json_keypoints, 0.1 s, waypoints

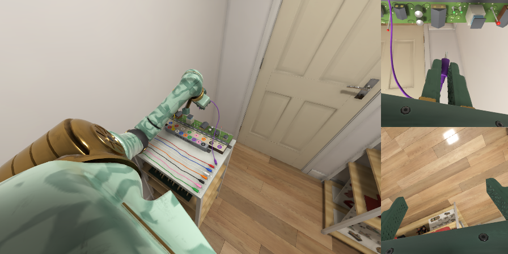R 295 -399 420, 0 0 -100, 0 100 0, 110. L 503 477 241, 51 29 -81, -16 96 24, 11. Base. Head 50 42. Camera 96 63 620, 48 57 -67, 77 -64 0
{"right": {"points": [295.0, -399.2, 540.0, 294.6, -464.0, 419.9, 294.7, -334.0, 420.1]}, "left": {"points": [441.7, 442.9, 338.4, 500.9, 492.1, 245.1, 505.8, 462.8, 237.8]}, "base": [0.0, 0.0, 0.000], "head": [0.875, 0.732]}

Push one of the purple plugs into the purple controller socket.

{"right": {"points": [293.8, -398.5, 540.0, 293.7, -463.5, 420.0, 293.8, -333.5, 420.0]}, "left": {"points": [387.5, 451.3, 233.6, 458.6, 483.3, 141.8, 463.6, 464.0, 141.1]}, "base": [-0.2, 0.2, 0.000], "head": [0.867, 0.733]}
